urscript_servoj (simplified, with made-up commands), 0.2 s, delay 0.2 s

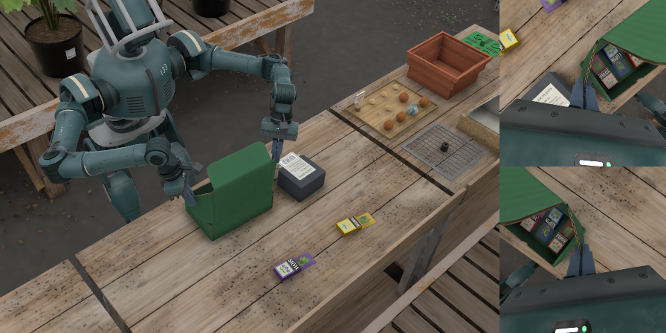R joints 97 39 -79 86 -86 84 1, 561 -151 183, 26 28 -92, 73 -68 0, 2. L joints 91 34 -69 77 -90 90 -11, 586 155 184, 23 -30 -92, -81 -59 -1, 2. Torso joints 338. Base. Camera 1431 -716 1382, -52 47 -72, 65 76 2
right: servoj([1.7005, 0.6867, -1.3750, 1.5043, -1.4954, 1.4584, 0.0199])
right: rq_move(250)
left: servoj([1.5935, 0.6020, -1.1987, 1.3423, -1.5721, 1.5638, -0.1949])
left: rq_move(250)
set_torso([0.338])
set_base([0.000, 0.000, 0.0000])

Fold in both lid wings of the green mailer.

right: servoj([1.7348, 0.6683, -1.4142, 1.6137, -1.5989, 1.4650, 0.4482])
right: rq_move(255)
left: servoj([1.6094, 0.6132, -1.2324, 1.4875, -1.6704, 1.5535, 0.2305])
left: rq_move(255)
